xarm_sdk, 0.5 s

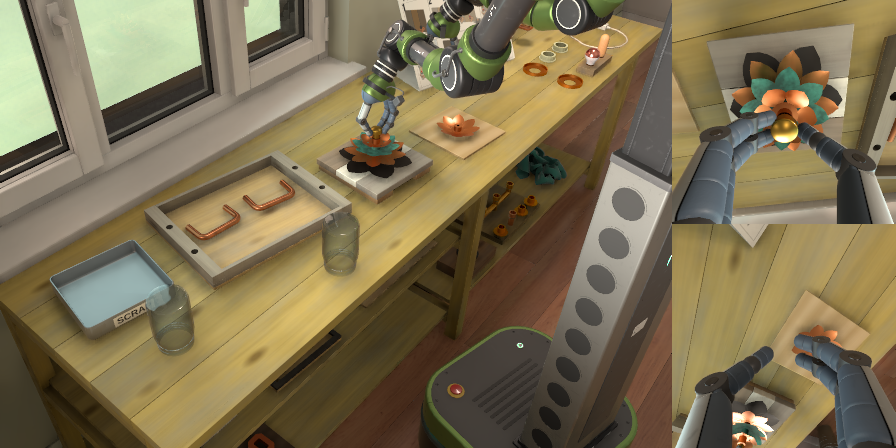R 676 -207 171, 0 0 -100, -72 -69 0, 23, tips 0 -20 145, 12 19 147, -12 19 147. L 570 110 131, 0 -1 -100, 7 100 -1, 22, tips 0 22 145, 12 -17 146, -12 -17 147. Base. Camera -538 1101 1059, 60 -47 -64, -61 -79 1
right.set_servo_cartesian([676.4, -207.5, 170.9, -179.9, 0.1, -46.3])
right.set_gripper_position(153)
right.move_thumb(0.0, -20.2, 145.3)
right.move_index(11.5, 19.5, 146.6)
right.move_middle(-11.5, 19.5, 146.6)
left.set_servo_cartesian([569.7, 110.5, 131.5, -179.3, 0.3, 176.2])
left.set_gripper_position(148)
left.move_thumb(0.0, 22.2, 145.0)
left.move_index(11.5, -16.9, 146.5)
left.move_middle(-11.5, -17.0, 146.5)
base.move(0.0, 0.0, 0.0)

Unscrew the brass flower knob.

right.set_servo_cartesian([676.7, -207.5, 170.6, -179.9, 0.1, -46.3])
right.set_gripper_position(151)
right.move_thumb(0.0, -20.2, 145.6)
right.move_index(11.5, 19.0, 147.1)
right.move_middle(-11.5, 19.0, 147.1)
left.set_servo_cartesian([570.8, 111.9, 132.5, -180.0, -0.1, 250.4])
left.set_gripper_position(50)
left.move_thumb(0.0, 17.9, 143.3)
left.move_index(11.5, -12.7, 144.9)
left.move_middle(-11.5, -12.3, 145.1)
base.move(-0.1, 0.0, 0.0)
